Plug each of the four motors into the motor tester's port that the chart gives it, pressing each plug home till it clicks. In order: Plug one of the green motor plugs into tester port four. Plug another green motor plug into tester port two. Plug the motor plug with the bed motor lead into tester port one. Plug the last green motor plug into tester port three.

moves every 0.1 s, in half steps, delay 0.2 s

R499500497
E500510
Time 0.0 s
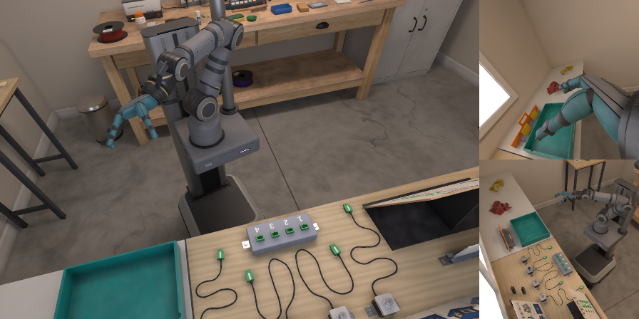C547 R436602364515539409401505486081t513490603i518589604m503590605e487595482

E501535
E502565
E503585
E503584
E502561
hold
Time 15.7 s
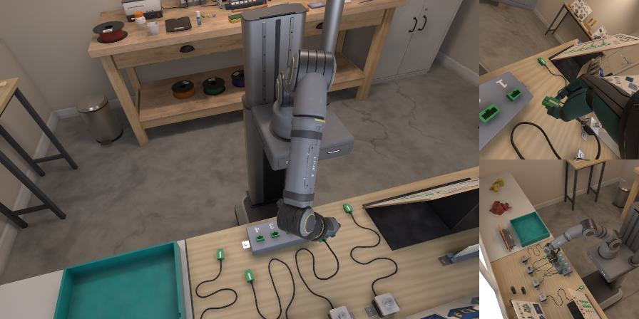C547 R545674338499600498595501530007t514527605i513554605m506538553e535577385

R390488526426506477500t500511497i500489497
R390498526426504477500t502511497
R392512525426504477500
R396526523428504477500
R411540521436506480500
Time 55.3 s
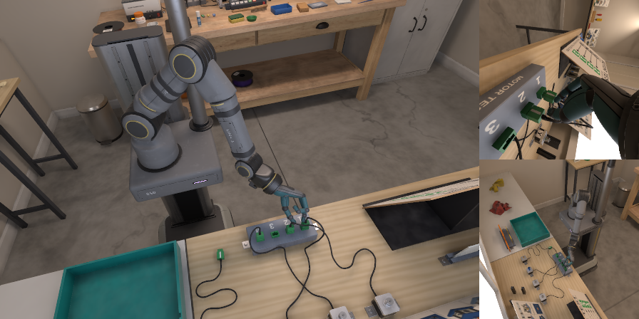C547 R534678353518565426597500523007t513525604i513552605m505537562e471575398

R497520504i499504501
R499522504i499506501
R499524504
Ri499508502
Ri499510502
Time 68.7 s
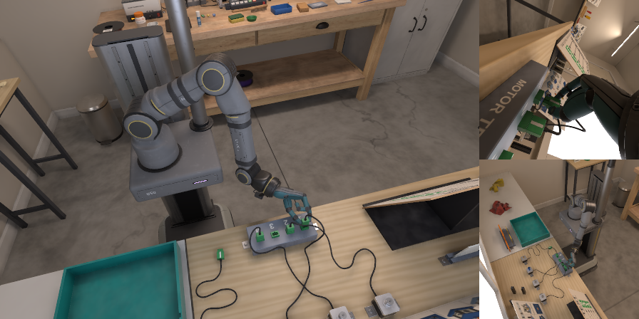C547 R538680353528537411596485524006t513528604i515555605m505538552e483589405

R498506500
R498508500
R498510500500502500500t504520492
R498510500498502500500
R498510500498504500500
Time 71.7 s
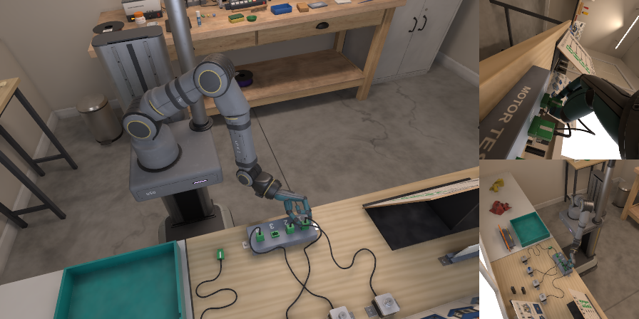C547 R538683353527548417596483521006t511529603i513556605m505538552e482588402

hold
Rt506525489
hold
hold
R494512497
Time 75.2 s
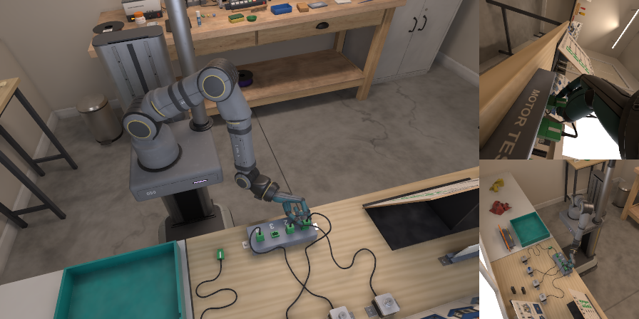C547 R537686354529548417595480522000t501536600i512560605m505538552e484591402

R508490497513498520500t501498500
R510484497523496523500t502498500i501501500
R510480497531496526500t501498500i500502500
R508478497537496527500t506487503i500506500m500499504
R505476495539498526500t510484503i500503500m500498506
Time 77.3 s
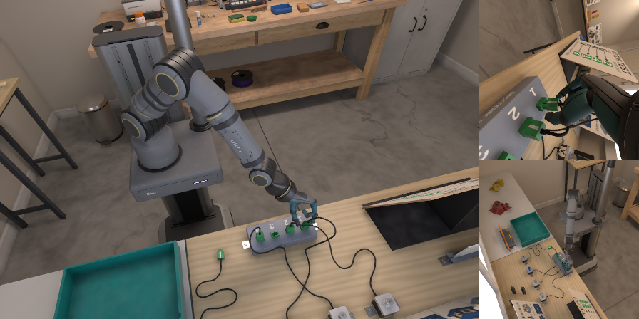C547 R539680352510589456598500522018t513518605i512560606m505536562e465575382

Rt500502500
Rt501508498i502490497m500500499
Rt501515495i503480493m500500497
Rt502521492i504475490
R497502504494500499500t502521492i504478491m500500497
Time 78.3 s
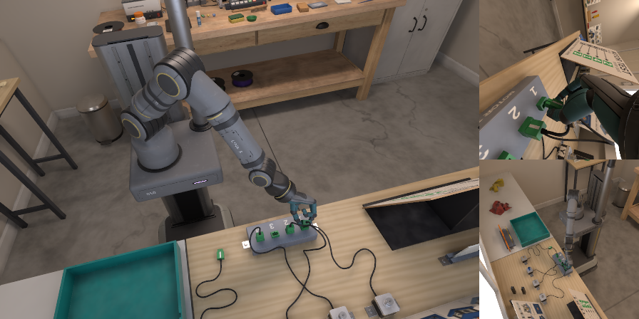C547 R539681352511588453598500522009t513523604i513552604m506537558e466575384

Rm500500498
R498502500
hold
Rm500501498
hold
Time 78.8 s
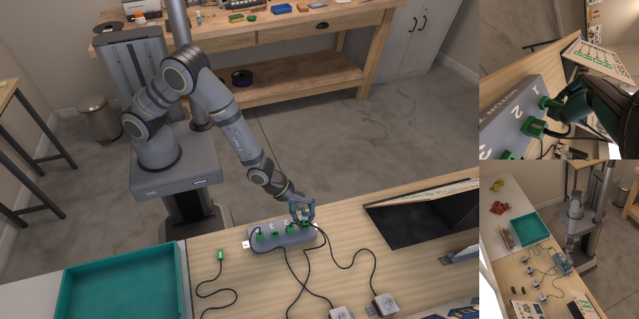C547 R539681353512585449598500522009t513523604i513552605m506537554e468575388

hold
R498484498499500496500
R496464497499500492500
R495432493498498486500
R493406491499498480500
R483388479497500475500
R472386468500500474500
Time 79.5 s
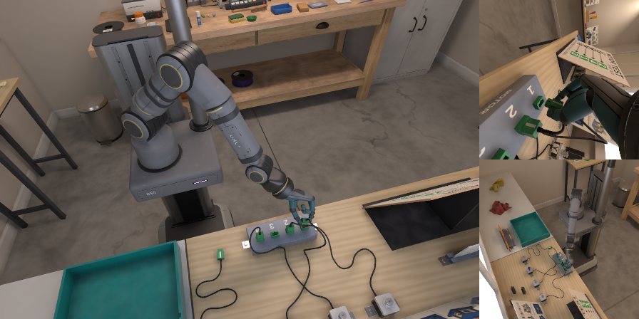C547 R539677353515584448597497522009t513523604i513552605m506538553e466573388

R452398451505500476500
R438418437515498482500
R424442425525494491500e421478471
R414462418535492499500e436490467
R408480417541490508500
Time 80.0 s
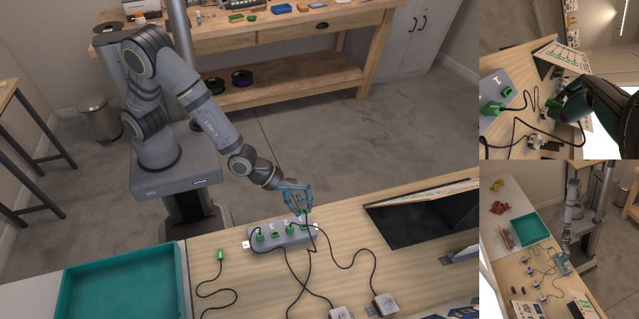C547 R533656346528582450596481522009t513523604i513552605m506538553e450563387

R408492419545490512500
R415502428546490516500
R424508435548490519500
R435512443547490523500
R443514446545492522500
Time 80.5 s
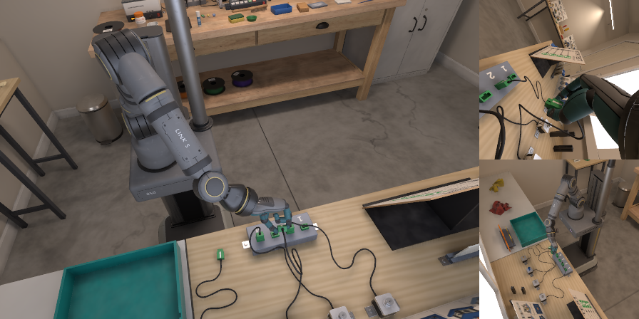C547 R517652331529592474595477522009t513523604i513552605m506538553e440563380

R449516449545492524500
R452518451543492524500
R456526456543492524500t503522492i503481493
R461538460543494524500
R470560472541496524500
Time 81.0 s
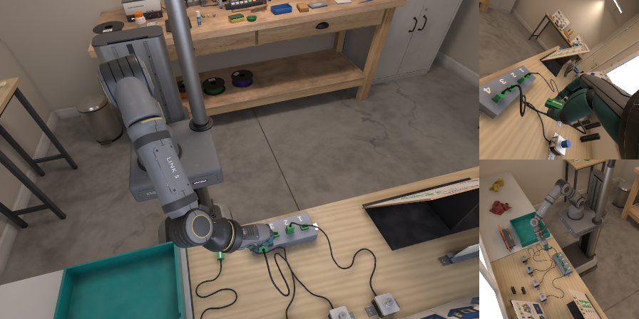C547 R505654321515599506596484522009t513523604i513552605m506538553e443571369

R478582483541496522500
R487602492539496522500
R492612501537498521500
R493614505532498520500
R495610509528498518500
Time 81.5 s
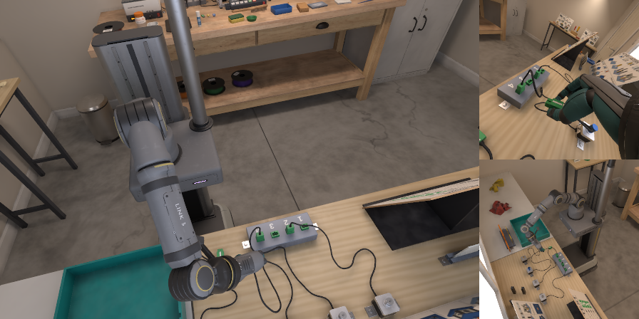C547 R499666317499594535597493523009t513524604i513553605m506538553e448588355

R494598511519498511500
R494584513511500506500
R494562511
R497542510
R497528506
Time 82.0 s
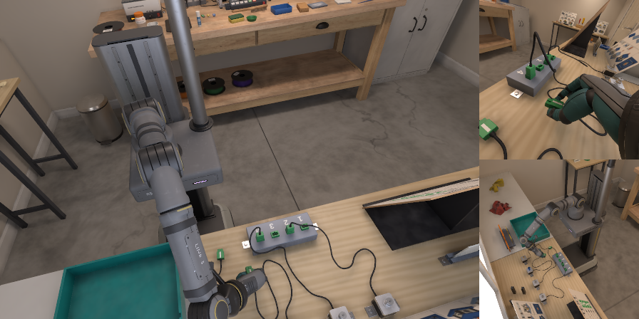C547 R497687319488585551597500523009t513524604i513553605m506538553e453609349

R499522504
R498516502
R498510500500500500500t503517495i503485495
Rt501506499i501495499
Rt500499500i500501500
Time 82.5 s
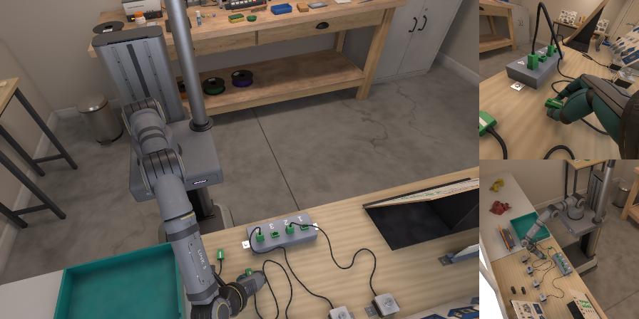C547 R497694320488585552597500523009t513524604i513553605m506538553e453613348

Ri499501500
Rt500499500i500502500
Rt500498500i500502500
Rt500494500i500506500m500500501
Rm500499505
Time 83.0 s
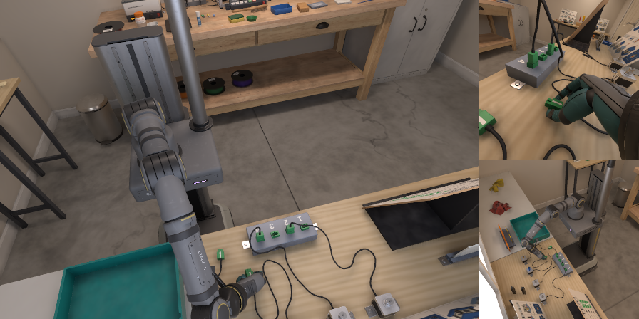C547 R497695320488585552597500523012t513522604i513555605m506538553e453614348

R500498500t499494500
Rt500498500i500502500m500500505
Rm500500505
R501490496t500501500m500500505
R499480492
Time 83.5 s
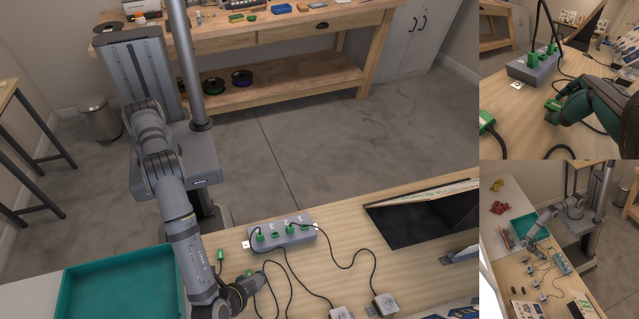C547 R497695320488585552597500523021t513516604i513561605m506537557e453614348

R501466478
R505458466
R505458460
R505466466
R501478478
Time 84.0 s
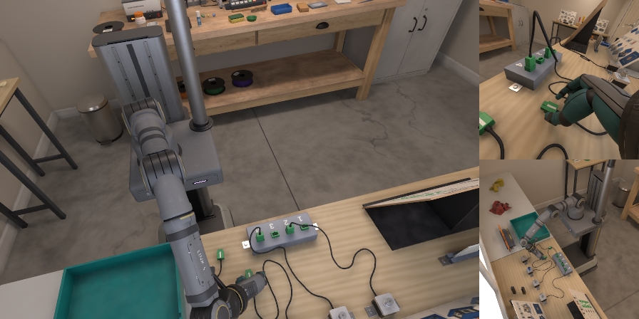C547 R497691318488585552597500523020t513516604i513562605m506537562e453614348

hold
hold
hold
R500498500
hold
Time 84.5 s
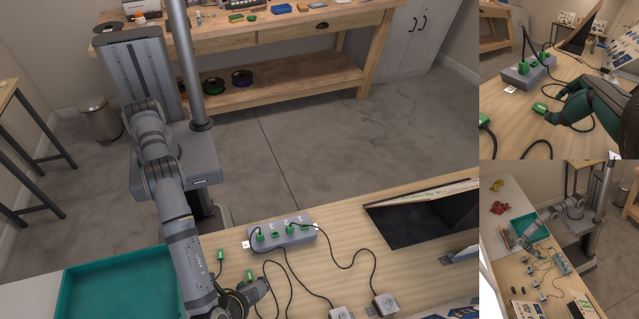C547 R498687313488585552597500523020t513516604i513562605m506537562e452618347

R500502502
R497510506
R494520511500498500500
R494530517
R493534521
R493534521e496494497
R494530517
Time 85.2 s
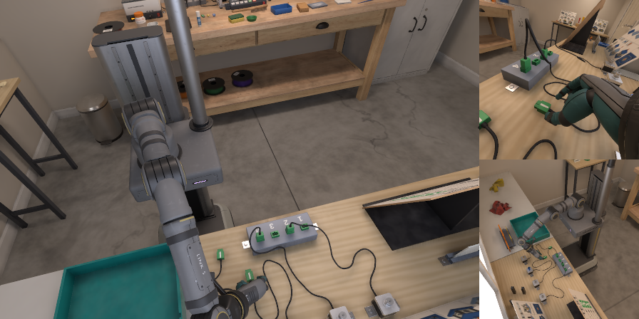C547 R498690315488585552597500524020t513516604i513562605m506537562e452618348

R494522513
R497516510
hold
hold
hold
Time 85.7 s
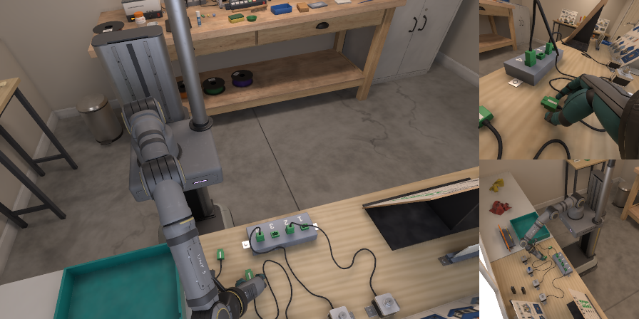C547 R497695318488585552597500524020t513516604i513561605m506537562e452617347

Rt500505500i500495500
hold
Ri500495500
Rt499504500i500494500
Rt499504500i500494500
Ri500494500
Rt499504500i500493499
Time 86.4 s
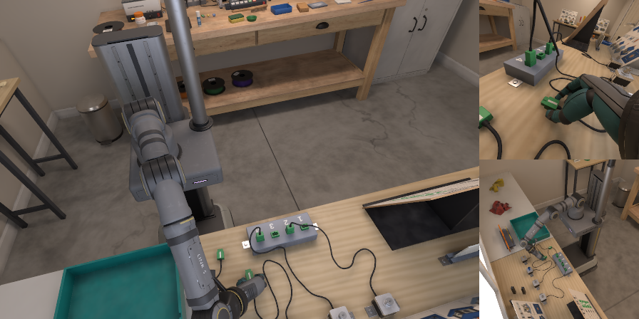C547 R497695318488585552597500524014t513521604i513558606m506537562e452617347

Rt499500500i500497499
Rt500508498i501489497m500500499
Rt501517494i503482493m500500497
Rt502523491i504477490
Rm500500497
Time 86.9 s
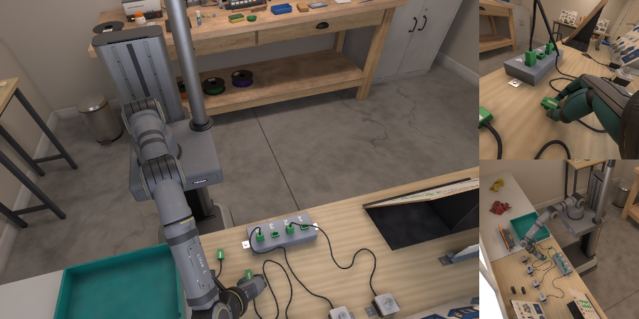C547 R497695318488585552597500524009t513523604i513553606m506537562e452617347

Rm500500497
Ri502478490
Rt502521492m500500497
hold
hold
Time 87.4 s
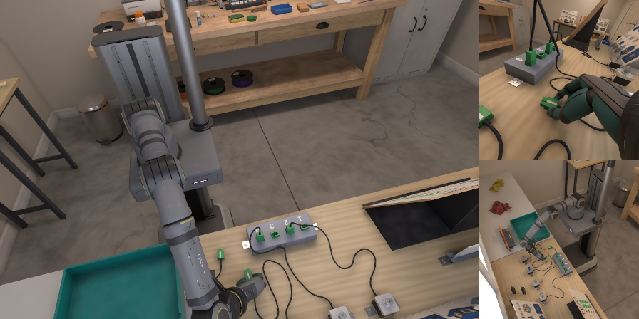C547 R497695318488585552597500524007t513525604i515552605m506537558e452617347

R500484500496500499500m500500498
R500466498492500497500
R501430496478500495500t503519494i501480492m500500498
R501398496467500491500t503512497i499487496m500501498
R502364498449500487500t503509498i497489496
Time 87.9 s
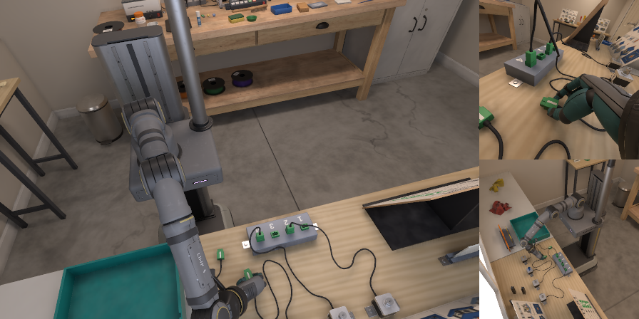C547 R497694318488586550597500524007t513525604i516552606m506537555e452615348

R509344505438502483500t504512497i495486495
R523344521428502482500t504515495i500485494e462316614
R541356542424502479500t503518494i502484494
R563386569422500479500t502520493i503482493
R581416588424500481500t501522492i503480492
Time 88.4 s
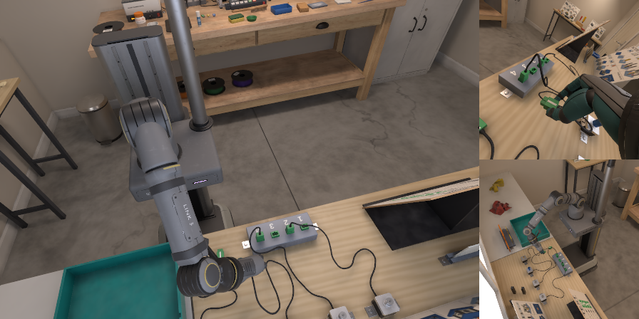C547 R499670317496598519597499523009t515523604i513552605m506538553e449582360

R586450595431500485500t502523492i504479491
R582476590439502486500t501520493i503481492
R576490581447502487500t500513496i502488496
R563500569457502488500t499510497i501490497
R545508555467500493500
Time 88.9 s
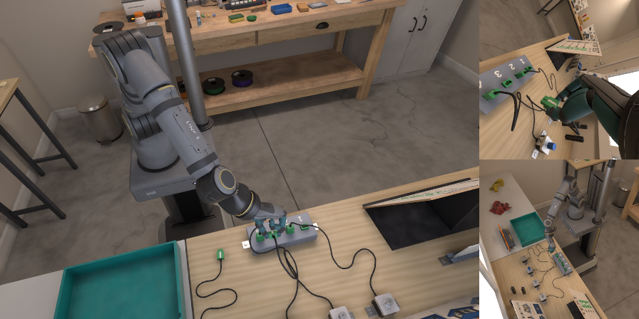C547 R515653331509595469597498523008t516524604i513552605m506538553e443562383

R532514543474500496500
R528514534478500497500i502489497
R528512532478500495500
R528510528477500493500e543504542
R528510528477500493500e539506538
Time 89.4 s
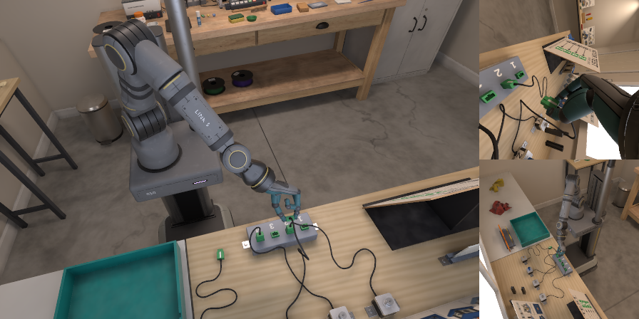C547 R525654342514584448597498523009t515524604i513553606m506538553e444561389

R536526533471502492500e557516538
R548558545459502488500
R550590547449502487500
R541610538449502487500i502487496
R525608522459502490500t499513496i502485494
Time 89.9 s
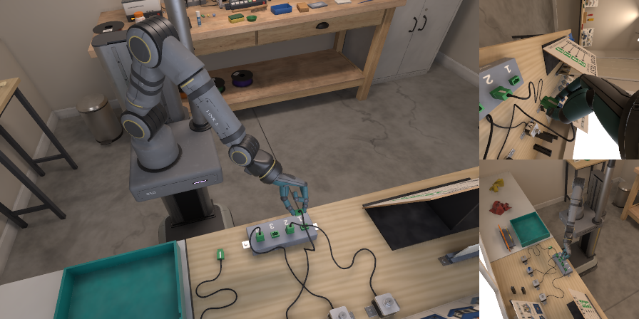C547 R532658348518573434597497524008t515524604i513553606m506538553e455563397

R511590510473502494500t500515495i503483493
R503564505t500514496i503485495
Rt500510498i502490497
R498514500498500498500
hold
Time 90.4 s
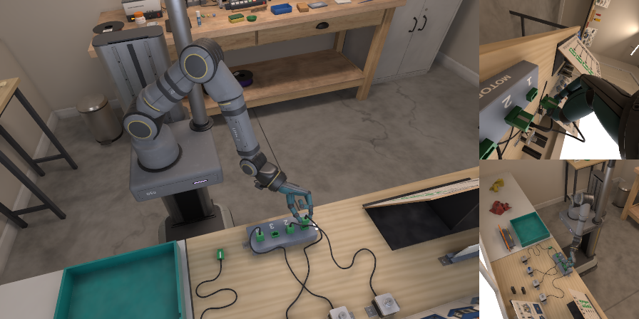C547 R538677353521552417597498523008t514524604i514552605m506538553e476579404

R498500498t500511497
hold
hold
R500500498497500495500
R500500498491500489500
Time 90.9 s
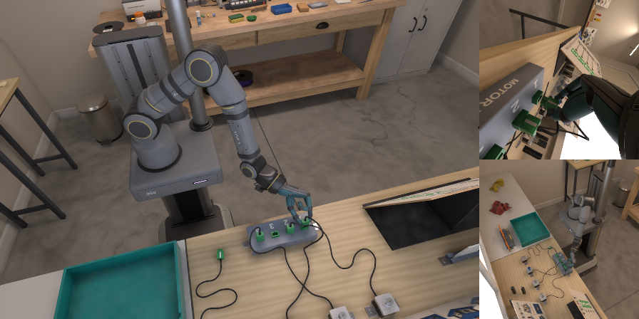C547 R538679353521551417597497523009t513524604i514552606m506538553e478581404

R498504500490500484500
R496506501492500483500
R496506501494500487500
R496504499497500492500
R498504498
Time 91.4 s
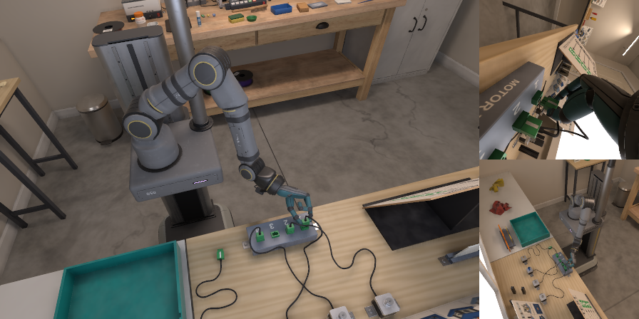C547 R539679353524546415597492523009t513524604i514552606m506538553e480584404

R498504498
R498506500499500496500
R498508500499502496500
R496510499497502492500
R496510499497502492500t503513497i501487496
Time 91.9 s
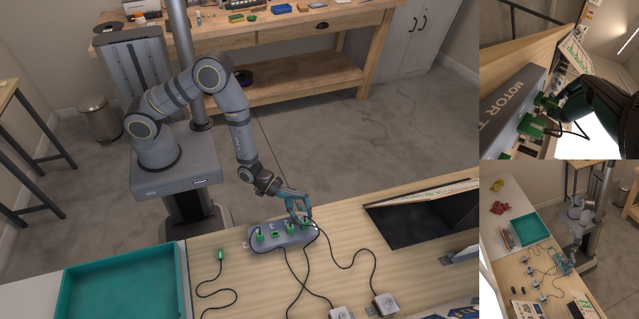C547 R538680353526544414596488523009t513524604i514552606m506538553e481586404

R494508499499502494500t504515496i502484495
Rt506516495i503482494
R496506497t506518494i504479492
Rt506520493i504477490
Rt506520492i502475489
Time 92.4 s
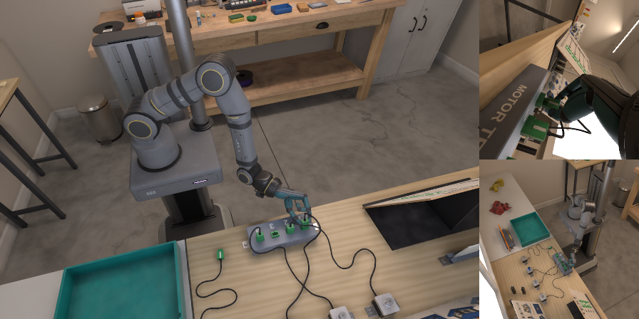C547 R538681354527541413596484522008t511526604i513553606m506538553e483589404

hold
Ri505477490
hold
hold
hold
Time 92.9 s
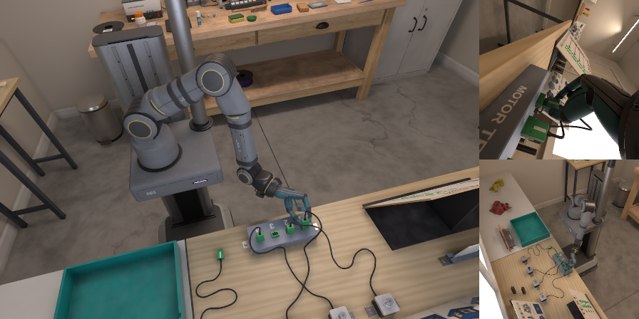C547 R538681354527541413596484522007t511526604i513553606m506538553e483589404

hold
R497500495505498497500
R497496495509496495500t508520492
R497494495515496492500
R497496494519498491500
hold
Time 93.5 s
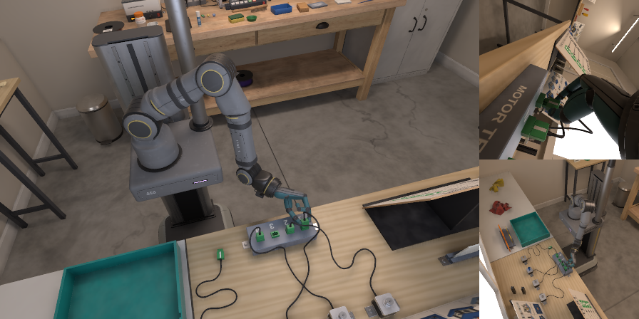C547 R538681354528542414596482523007t512526604i513553605m506538553e483588404

R499504496511500495500
R498508498t502521493
R498508500502502498500t500519493i504480492
R498510500501502496500t500521493i504478491
R498510500t501521492
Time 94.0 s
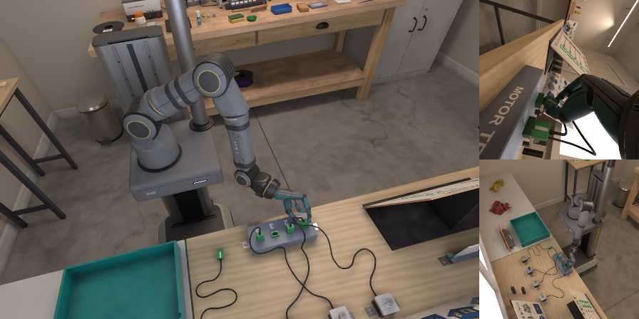C547 R538681353531548418595476522007t517525604i513552605m506538553e482587401

Ri503476490
hold
hold
R498508500
hold
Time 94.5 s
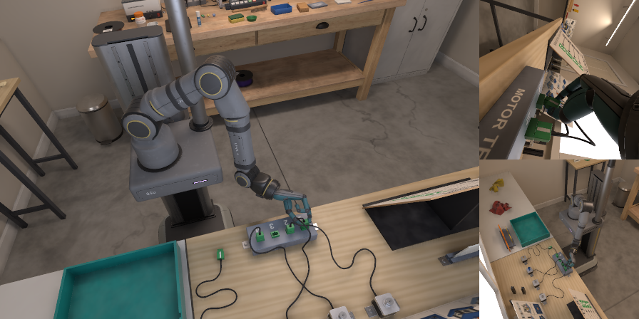C547 R538681353531547418594474521007t513526604i512554606m506538553e482589401

hold
hold
R498504500500502502500
R498500500499502504500
R500496500497502510500
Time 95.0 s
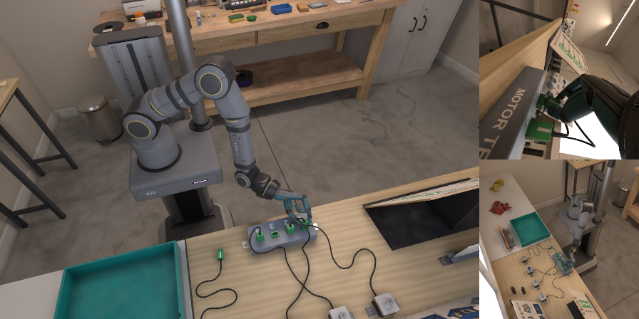C547 R538681353532547418594474521007t513526604i512554606m506538553e482589401

R500494500496500518500
R502492500495500524500
R502490498496500526500
R502490498497500524500t500513496i503482493
R502490500497500522500t499507498i502488496
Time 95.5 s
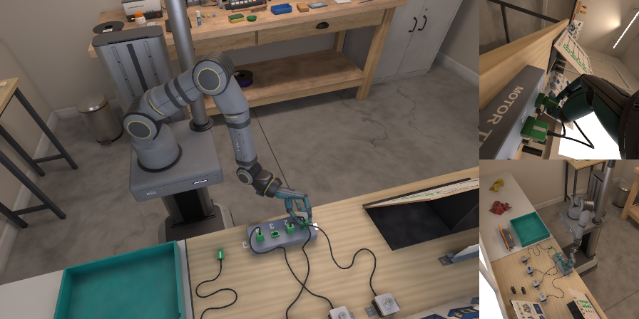C547 R538680353526548416597485521007t515526604i513553606m506538553e481585403

R500494500
Rt499509498
hold
hold
hold
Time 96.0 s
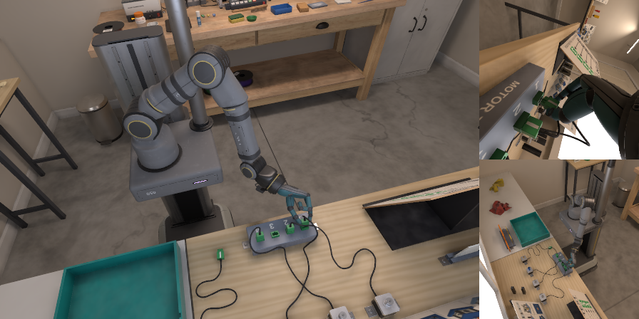C547 R538679353521549415598494521009t515523604i513552605m506538553e479583404

hold
R498500498500498500500
R498504498500496502500
hold
R498506498t500511497i502490497
R498504498
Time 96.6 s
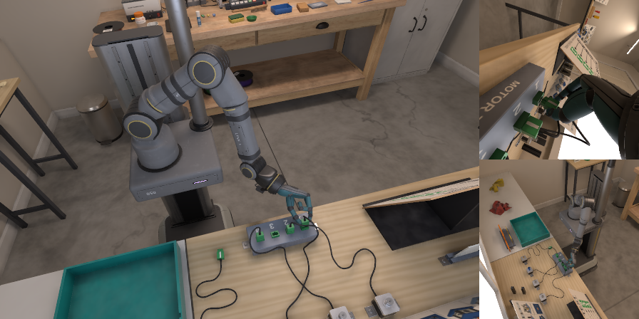C547 R539679353522549415597495522009t514523605i513552605m506538553e479583404

R498506498500500498500
R496506499501500494500
R496506499501500492500
R496508499502502488500t500512497i501488497
R496508499502502488500t501514496i502486496
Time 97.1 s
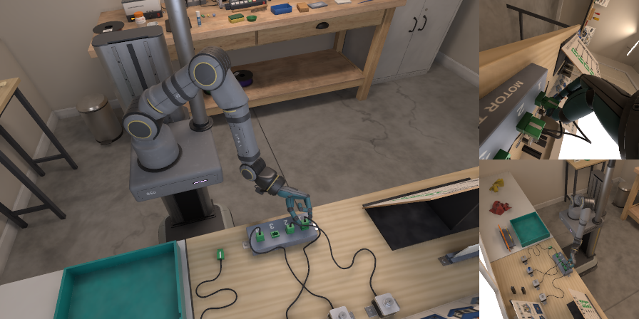C547 R539680353522549416597495523009t514524604i513552605m506538553e480584404

R496508497501502490500t502516495i503483494
Rt503518494i504481492
Rt504520493i504479491
Rt504522492i503477490
R494506499502500500500t504520493i498476489
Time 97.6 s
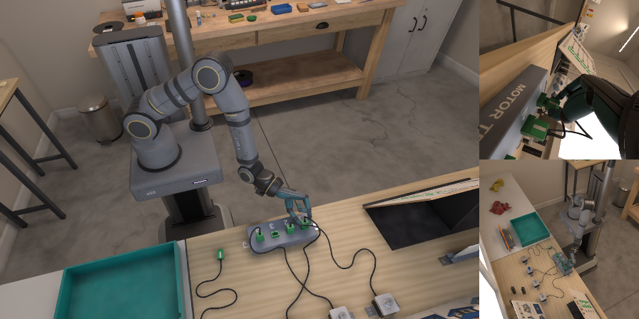C547 R538681353525547416597487522008t512525604i514553606m506538553e481586403

Rt505518493i495475488
Rt507519493i501476490
hold
Rt507521492
R498500498
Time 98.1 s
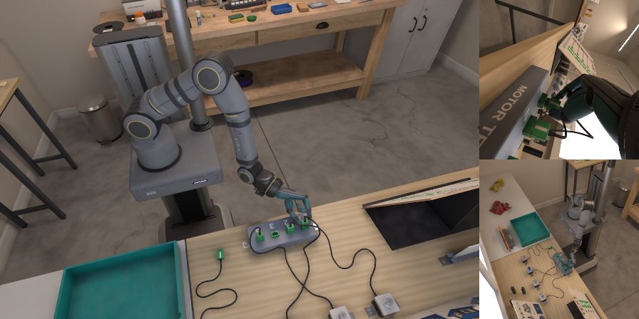C547 R538682353525548416597487522007t511526604i514553606m506538553e481586403

hold
hold
R498504498
R498508498t507526489i505473487
R498512500t507527488i505472486
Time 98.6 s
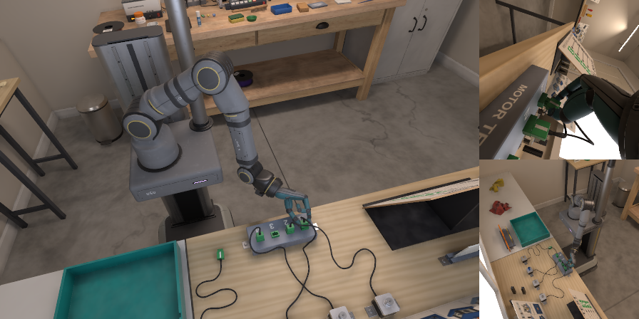C547 R538682353525548416597487522008t512525604i513552606m506538553e481586403

R496516499500498500500
R496518499t507527488
R496518499t508527488
R496516497
hold
